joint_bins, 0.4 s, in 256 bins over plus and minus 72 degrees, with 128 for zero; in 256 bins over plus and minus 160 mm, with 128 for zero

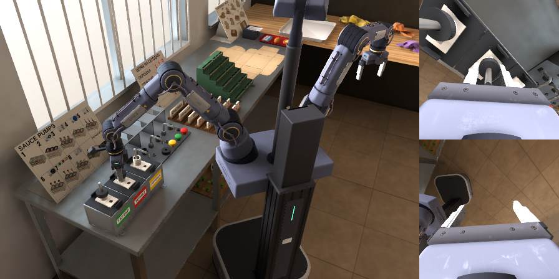R joints 42 -6 -20 87 -11 80 -62, 181 -566 377, 0 0 -100, 0 -100 0, 110. L joints 82 21 -6 87 2 52 -4, 82 667 166, 0 0 -100, 100 -9 0, 45. Torso joints 580. Base. Camera -1102 655 1232, 75 -24 -62, -30 -95 0

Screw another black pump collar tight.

128 128 128 128 128 128 128 255 142 128 147 128 118 128 57 73 128 128 128 128
